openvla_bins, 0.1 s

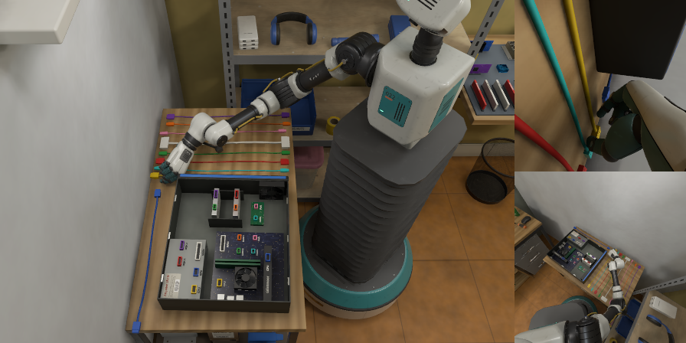R -319 12 1486, -77 38 52, -2 79 -61, 19, tips 14 23 124, 15 71 126, 6 44 75, -10 40 66, -22 39 60. Base. Camera 1215, 0 -59 -81

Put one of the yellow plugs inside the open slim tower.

128 128 128 128 128 128 61 128 127 128 128 128 128 128 128 128 128 128 128 128 128 128 128 128 128
